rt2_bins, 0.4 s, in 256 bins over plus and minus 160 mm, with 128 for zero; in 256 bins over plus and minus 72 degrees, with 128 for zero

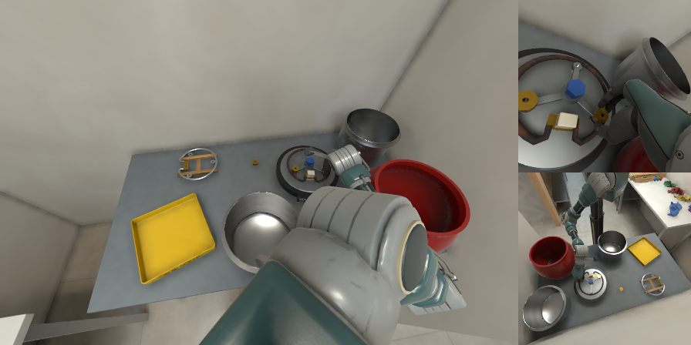R 191 -564 101, 0 0 -100, 35 -94 0, 26, tips 16 27 124, 24 69 125, 7 68 125, -9 40 58, -22 40 52. Base. Head -48 56. Camera 96 -58 733, 38 -41 -83, -74 -67 0

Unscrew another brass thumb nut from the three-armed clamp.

0 129 128 129 128 128 49 196 127 130 128 127 125 128 128 125 128 127 127 135 128 127 134 128 128 128 128 128
